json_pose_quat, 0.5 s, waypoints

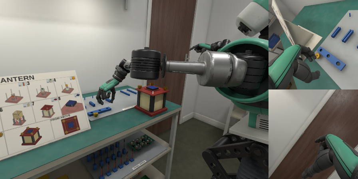R 564 -382 329, 65 0 -76, 76 -1 65, 72, tips 16 -12 123, 15 106 123, 6 44 74, -10 40 66, -21 39 59. L 603 381 92, 0 -1 -100, -31 -95 1, 37, tips 15 -21 124, 24 -73 125, 6 -73 125, -10 -40 66, -21 -39 59. Base. Camera -97 763 416, 74 -60 -30, -62 -78 4
{"right": {"position": [0.564, -0.382, 0.329], "rotation": [0.244, 0.668, 0.660, 0.244], "gripper": 0.072, "thumb": [0.016, -0.012, 0.123], "index": [0.015, 0.106, 0.123], "middle": [0.006, 0.044, 0.074], "ring": [-0.010, 0.040, 0.066], "little": [-0.021, 0.039, 0.059]}, "left": {"position": [0.603, 0.381, 0.092], "rotation": [0.004, 0.987, -0.158, 0.001], "gripper": 0.037, "thumb": [0.015, -0.021, 0.124], "index": [0.024, -0.073, 0.125], "middle": [0.006, -0.073, 0.125], "ring": [-0.010, -0.040, 0.066], "little": [-0.021, -0.039, 0.059]}, "base": [0.000, 0.000, 0.000]}

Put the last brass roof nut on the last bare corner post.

{"left": {"position": [0.625, 0.441, 0.060], "rotation": [0.004, 0.995, 0.097, 0.003], "gripper": 0.038, "little": [-0.021, -0.039, 0.060]}}
